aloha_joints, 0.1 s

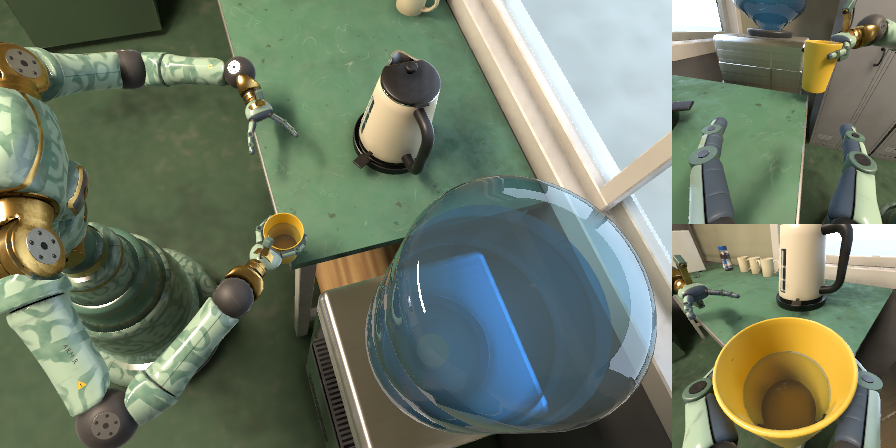R joints 30 68 -33 117 89 -18 70, 449 -166 976, 70 67 -25, 69 -72 0, 60, tips 0 -36 96, 0 35 97. L joints 44 34 -35 86 -65 56 -157, 473 43 950, 19 -97 -18, -98 -19 0, 83, tips 0 50 96, 0 -49 97. Torso joints 346. Camera 370 -518 1820, 18 37 -91, 96 -28 8
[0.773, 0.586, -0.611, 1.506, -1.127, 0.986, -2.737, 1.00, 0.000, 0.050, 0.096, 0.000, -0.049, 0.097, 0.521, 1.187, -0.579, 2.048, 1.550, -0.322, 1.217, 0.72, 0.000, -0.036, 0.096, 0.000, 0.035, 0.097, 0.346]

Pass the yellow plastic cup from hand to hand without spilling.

[0.808, 0.520, -0.654, 1.470, -1.148, 0.993, -2.740, 1.00, 0.000, 0.050, 0.096, 0.000, -0.049, 0.097, 0.662, 1.007, -0.646, 1.949, 1.563, -0.458, 1.134, 0.54, 0.000, -0.025, 0.097, 0.000, 0.016, 0.096, 0.345]
